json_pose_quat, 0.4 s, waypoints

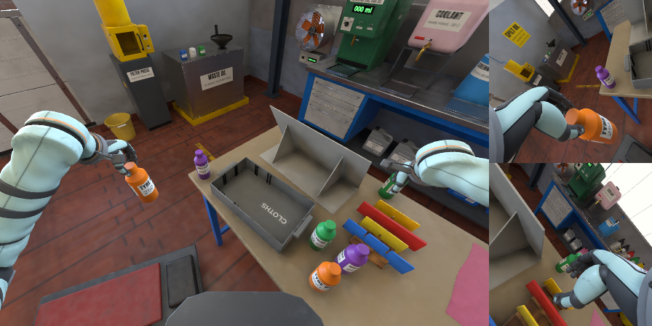R 409 -434 1069, -1 0 -100, 76 -65 -1, 40, tips 13 13 104, 18 66 105, 3 65 105. L 420 308 1133, 0 0 -100, -100 -9 0, 23, tips 13 -22 105, 18 -58 105, 4 -56 105. Base. Head 0 45. Camera 85 0 1503, 69 0 -72, 0 -100 0
{"right": {"position": [0.409, -0.434, 1.069], "rotation": [0.002, -0.907, -0.421, 0.003], "gripper": 0.040, "thumb": [0.013, 0.013, 0.104], "index": [0.018, 0.066, 0.105], "middle": [0.003, 0.065, 0.105]}, "left": {"position": [0.420, 0.308, 1.133], "rotation": [0.001, -0.739, 0.674, 0.001], "gripper": 0.023, "thumb": [0.013, -0.022, 0.105], "index": [0.018, -0.058, 0.105], "middle": [0.004, -0.056, 0.105]}, "base": [0.000, 0.000, 0.000], "head": [0.002, 0.785]}

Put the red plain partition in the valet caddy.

{"right": {"position": [0.403, -0.444, 1.052], "rotation": [0.002, -0.906, -0.423, 0.001], "gripper": 0.039, "thumb": [0.013, 0.014, 0.104], "index": [0.017, 0.066, 0.105]}, "left": {"position": [0.420, 0.308, 1.134], "rotation": [0.000, -0.740, 0.672, 0.001], "gripper": 0.007, "thumb": [0.015, -0.036, 0.101], "index": [0.017, -0.047, 0.102], "middle": [0.004, -0.053, 0.104]}}
